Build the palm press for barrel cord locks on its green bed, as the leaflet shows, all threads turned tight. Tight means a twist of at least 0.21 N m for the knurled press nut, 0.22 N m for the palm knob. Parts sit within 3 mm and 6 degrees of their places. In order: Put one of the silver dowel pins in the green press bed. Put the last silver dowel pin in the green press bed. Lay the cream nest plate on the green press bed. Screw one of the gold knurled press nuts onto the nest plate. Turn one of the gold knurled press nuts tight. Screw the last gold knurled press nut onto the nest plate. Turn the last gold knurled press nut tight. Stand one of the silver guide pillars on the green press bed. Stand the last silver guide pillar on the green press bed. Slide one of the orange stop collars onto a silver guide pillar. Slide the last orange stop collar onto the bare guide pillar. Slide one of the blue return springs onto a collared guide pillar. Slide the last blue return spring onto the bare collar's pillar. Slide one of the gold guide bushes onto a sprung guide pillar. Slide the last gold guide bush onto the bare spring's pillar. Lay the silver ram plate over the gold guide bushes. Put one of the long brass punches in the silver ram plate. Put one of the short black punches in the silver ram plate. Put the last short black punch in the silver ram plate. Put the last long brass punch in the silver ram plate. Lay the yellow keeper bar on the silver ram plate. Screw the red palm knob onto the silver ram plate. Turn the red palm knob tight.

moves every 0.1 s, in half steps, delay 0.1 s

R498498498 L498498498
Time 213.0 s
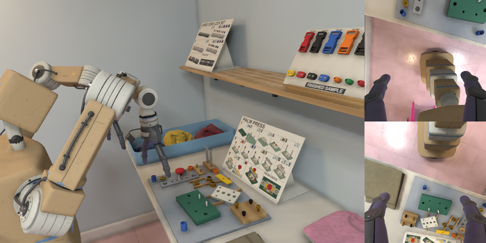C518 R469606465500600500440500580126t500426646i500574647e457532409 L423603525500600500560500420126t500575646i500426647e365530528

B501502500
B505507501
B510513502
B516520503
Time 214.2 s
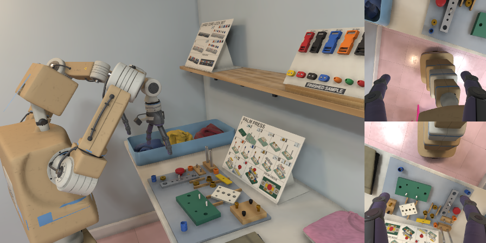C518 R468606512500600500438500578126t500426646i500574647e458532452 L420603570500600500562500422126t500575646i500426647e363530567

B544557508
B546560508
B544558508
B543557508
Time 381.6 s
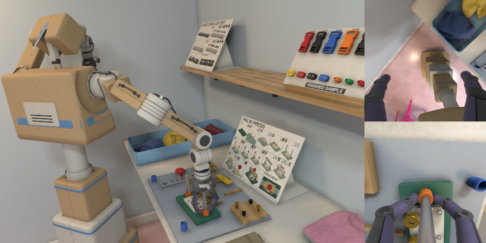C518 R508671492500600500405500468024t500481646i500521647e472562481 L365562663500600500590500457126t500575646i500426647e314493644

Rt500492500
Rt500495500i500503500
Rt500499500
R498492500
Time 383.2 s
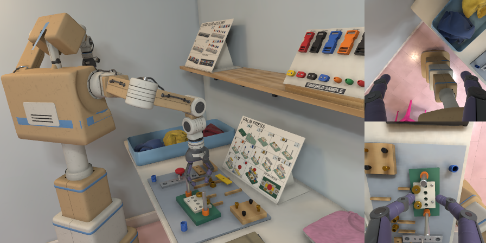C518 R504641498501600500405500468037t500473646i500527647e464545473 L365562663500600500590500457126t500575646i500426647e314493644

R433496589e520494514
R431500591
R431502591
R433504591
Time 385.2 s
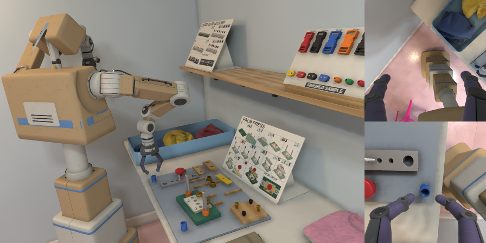C518 R447666576500600500405500468037t500473646i500527647e491568562 L365562663500600500590500457126t500575646i500426647e314493644

R498496498
hold
R498502498t500501500i500499500
R500512498
R500524498e496510500
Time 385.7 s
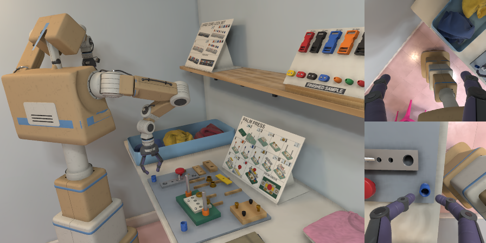C518 R447666576500600500405500468037t500473646i500526647e491568562 L365562663500600500590500457126t500575646i500426647e314493644

R500530498
R498528498
R498520498
R498510500
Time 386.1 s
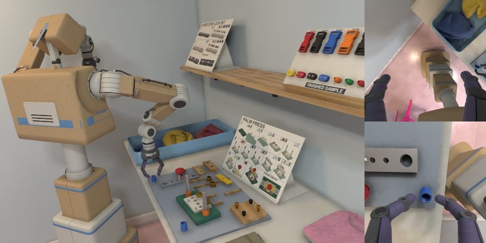C518 R448672576500600500405500468035t500474646i500526647e490571561 L365562663500600500590500457126t500575646i500426647e314493644

hold
hold
hold
Rt500506500i500495500
hold
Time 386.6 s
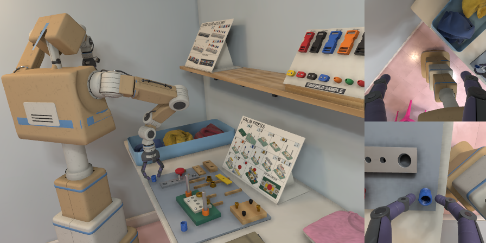C518 R448674576500600500405500468035t500474646i500526647e490572561 L365562663500600500590500457126t500575646i500426647e314493644

Rt500506500i500495500
Rt500506500i500495500
Rt500506500i500495500
Rt500501500i500499500
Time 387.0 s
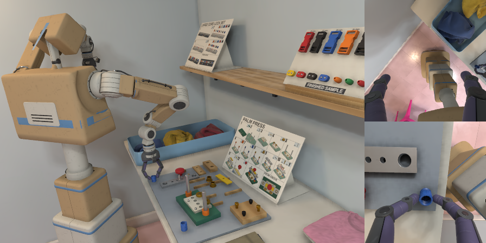C518 R448674576500600500405500468023t500481647i500521647e490572561 L365562663500600500590500457126t500575646i500426647e314493644

Rt500504498i500493497
Rt500507496i500487495
Rt500511496i500484494
Rt500510496i500486495
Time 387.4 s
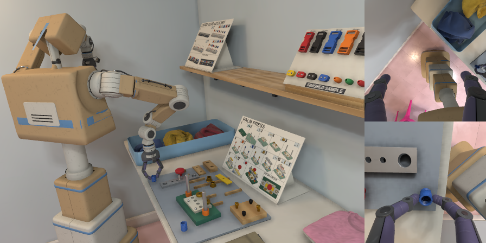C518 R448674576500600500405500468021t500482646i500519646e490572561 L365562663500600500590500457126t500575646i500426647e314493644

Ri500486495
R498494498
R501482494
R508460487
R525442471
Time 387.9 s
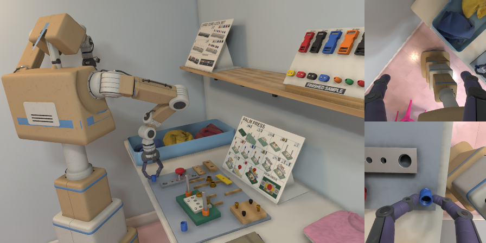C518 R448674576500600500405500468020t500483646i500519646e491571561 L365562663500600500590500457126t500575646i500426647e314493644

R546436448
R562438430
R569442423
R569444423
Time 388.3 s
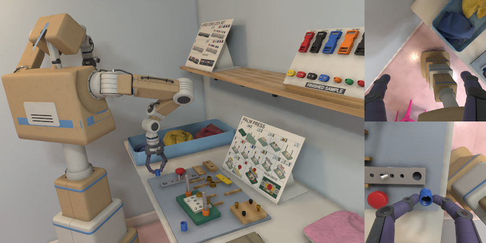C518 R455662568500600500405500468020t500483646i500519646e497561545 L365562663500600500590500457126t500575646i500426647e314493644

R567444423500502500500
R567442421
R565444423
R567446423e432484372
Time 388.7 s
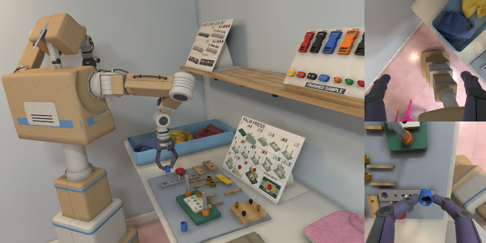C518 R471649550500600501405500469020t500483646i500519646e495550511 L365562663500600500590500457126t500575646i500426647e314493644

R569448423e430490392
R563456426e442476425 Le506502501
R556474433e458466453
R542494450e479474480
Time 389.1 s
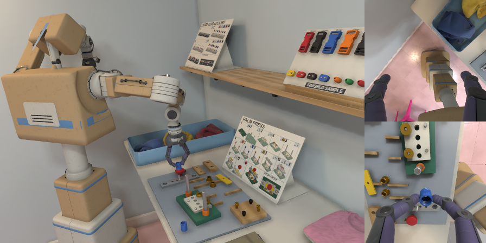C518 R485639535499600501405500469020t500483646i500519646e481546487 L365562663500600500590500457126t500575646i500426647e314493644

R525508473e493492493
R511512489500502498500
hold
hold
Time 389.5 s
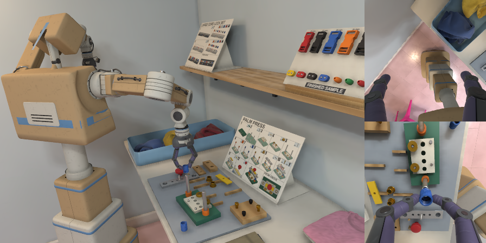C518 R492640528499600500405500469020t500483646i500519646e478543484 L365562663500600500590500457126t500575646i500426647e314493644

hold
hold
hold
R498500498
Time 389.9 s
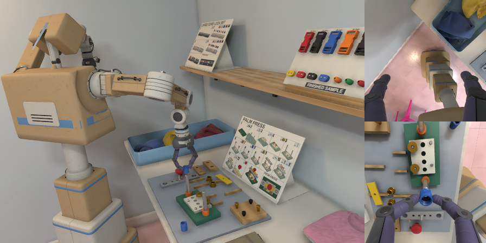C518 R492641528500600500405500469020t500483646i500519646e478543484 L365562663500600500590500457126t500575646i500426647e314493644

R498502496
R498504496
R498504498
R498504498
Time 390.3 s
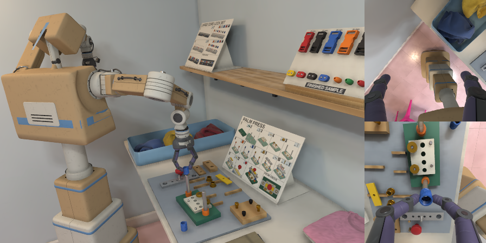C518 R492642528500600500405500469020t500483646i500519646e478543484 L365562663500600500590500457126t500575646i500426647e314493644

R498502498
R498502498
R498502500
R498502500
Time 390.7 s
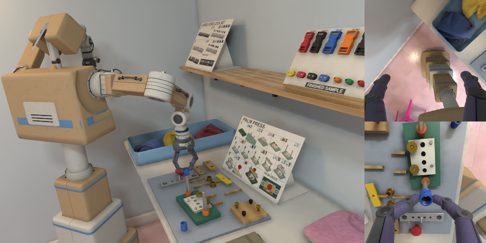C518 R492643528500600500405500469020t500483646i500519646e478544484 L365562663500600500590500457126t500575646i500426647e314493644

R498502498
R498500498
hold
hold
R498516498
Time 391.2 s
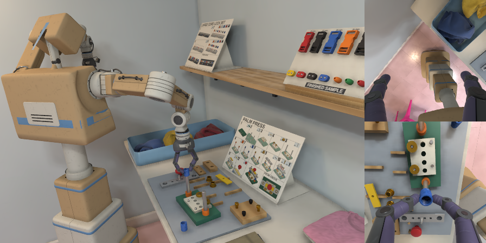C518 R492644528500600500405500469020t500483646i500519646e479544485 L365562663500600500590500457126t500575646i500426647e314493644

R498538498
R498558500
R496566500
R498560498
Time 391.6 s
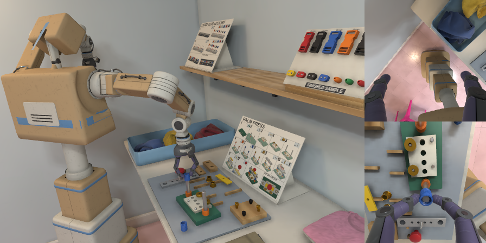C518 R492652528500600500405500470020t500483646i500519646e482545488 L365562663500600500590500457126t500575646i500426647e314493644

R498546496500500498500
R498530498
R498516498e517500520
R496504499
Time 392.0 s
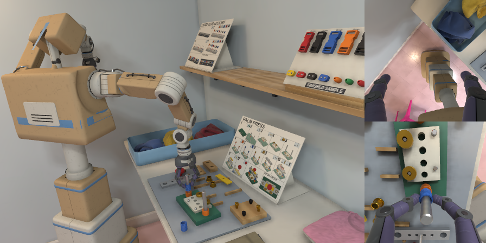C518 R492663528500600500405500469020t500483646i500519646e487548495 L365562663500600500590500457126t500575646i500426647e314493644

hold
hold
hold
Rt500505499i500492498
Rt500501500i500499500
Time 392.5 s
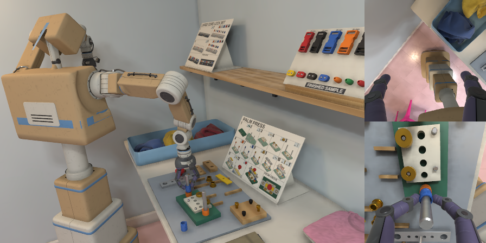C518 R492664528500600500405500469020t500483646i500519646e488547496 L365562663500600500590500457126t500575646i500426647e314493644

Rt500498500i500502500
Rt500496500i500504500
Rt500493500i500506500
Rt500493500
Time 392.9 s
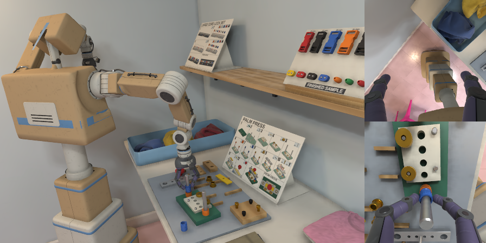C518 R492664528500600500405500469025t500480646i500521647e488547496 L365562663500600500590500457126t500575646i500426647e314493644

Rt500496500i500502500
hold
R498492500
R498480500
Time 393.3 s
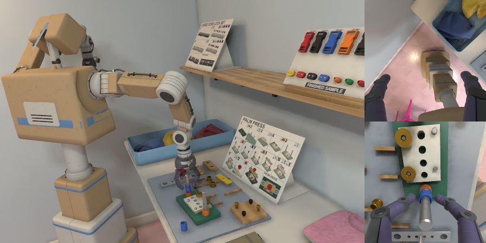C518 R492664528500600500405500469035t500474646i500525647e488547496 L365562663500600500590500457126t500575646i500426647e314493644

R498464500
R498448498
R498434498
R498428498
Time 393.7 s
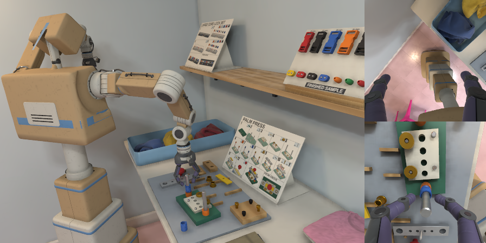C518 R492657528500600500405500470035t500474646i500525647e485545492 L365562663500600500590500457126t500575646i500426647e314493644

R495430493
R494438483e467484466
R493464459e461488463
R489504431e457488461
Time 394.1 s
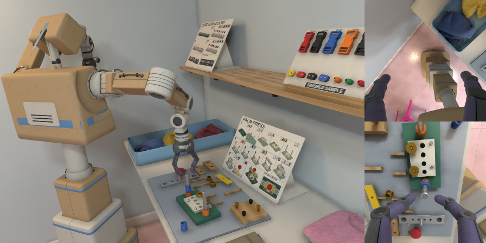C518 R492645527501600500405501470035t500474646i500525647e478541485 L365562663500600500590500457126t500575646i500426647e314493644

R487532411e455494463
R486542403e453496464
R484542405e460504473
R484544403e463506474
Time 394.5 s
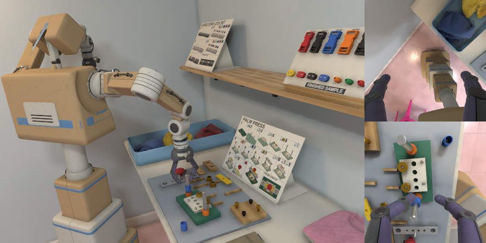C518 R490647512500600500405500469035t500474646i500525647e469540477 L365562663500600500590500457126t500575646i500426647e314493644

R484542407e463514476
R484542405
R487540413
R489534425
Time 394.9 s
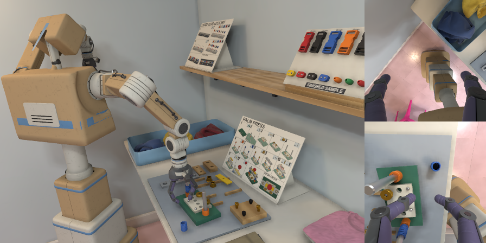C518 R487658490500600500405500469035t500474646i500525647e461542472 L365562663500600500591500457126t500575646i500426647e314493644

R491528447
R492524465
R496514482
R497504494
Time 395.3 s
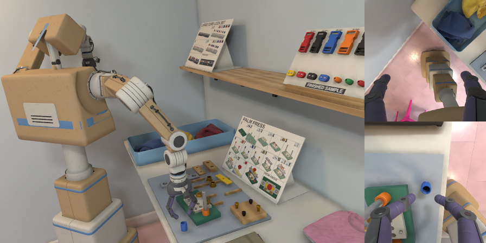C518 R486665478500600500405500469035t500474646i500525647e459546471 L365562663500600500590500457126t500575646i500426647e314493644

hold
hold
hold
R498508500
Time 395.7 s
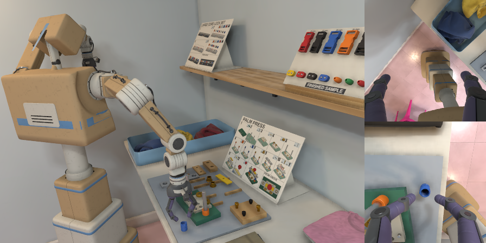C518 R486666477500600500405500469035t500474646i500525647e459547471 L365562663500600500590500457126t500575646i500426647e314493644

R498520500e502528502
R500530500e490546497
R498532500e473554493
R496526500e475546495
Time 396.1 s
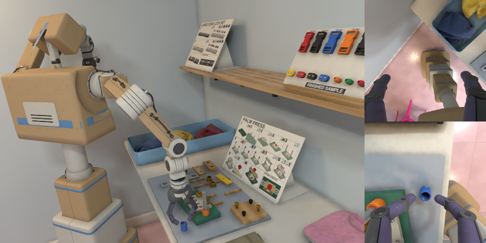C518 R486671478500600500405500469035t500474646i500525647e458551470 L365562663500600500590500457126t500575646i500426647e314493644

R496512500e490526499
R496504500e496512500
hold
hold
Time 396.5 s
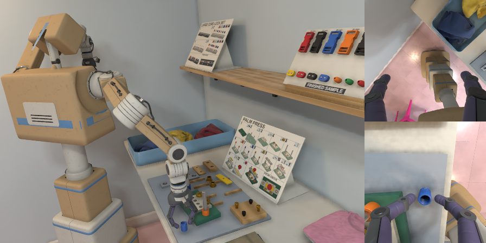C518 R486674478500600500405500469035t500474646i500525647e455558470 L365562663500600500590500457126t500575646i500426647e314493644

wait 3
Rt500505500i500495500
hold
Rt500505500i500495500
Rt500505500i500495500
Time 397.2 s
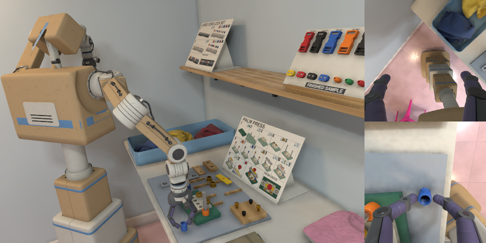C518 R486674478500600500405500469027t500478646i500521647e455558470 L365562663500600500590500457126t500575646i500426647e314493644

Rt500505500i500495500
Rt500503500i500495500
Rt500503498i500495498
Rt500507497i500490496
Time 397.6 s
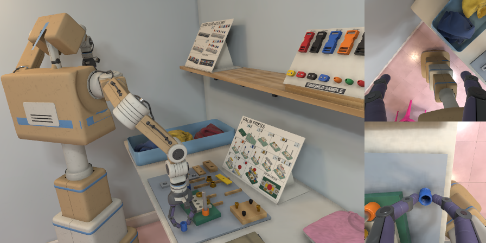C518 R486674478500600500405500469022t500481647i500519647e455558470 L365562663500600500590500457126t500575646i500426647e314493644

Rt500511496i500485494
hold
R498496498
R498494498
R500478500
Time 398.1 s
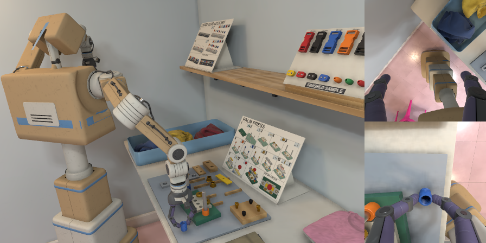C518 R486674478500600500405500469020t500482646i500518646e455558470 L365562663500600500590500457126t500575646i500426647e314493644

R504454503
R511428509500498500500
R524412517
R533400524e511438505
